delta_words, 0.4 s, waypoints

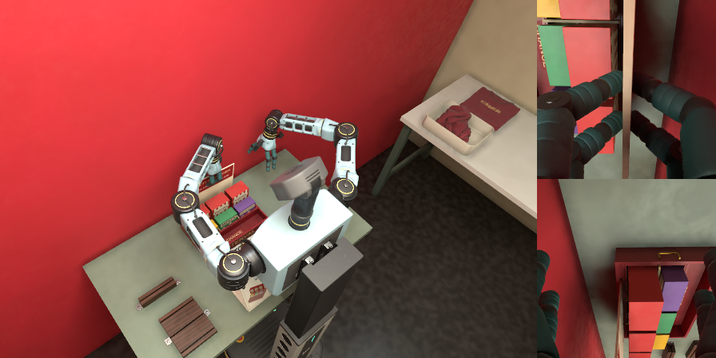R 87 1342 1183, -17 98 -14, 65 0 -76, 112, tips 19 -66 131, 19 66 131, -19 66 131, -19 -67 131. L -126 1321 1025, -4 100 -4, -65 1 76, 0, tips 19 6 130, 19 -7 130, -19 -7 130, -19 6 131. Base. Camera 1548, 7 78 62, 100 -9 0

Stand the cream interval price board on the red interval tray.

R right 0t500500500i500500500m500500500r500500500 L right 6 down 3 away 2 tipaway 0t500474483i499540464m500540464r500460463 B500500500
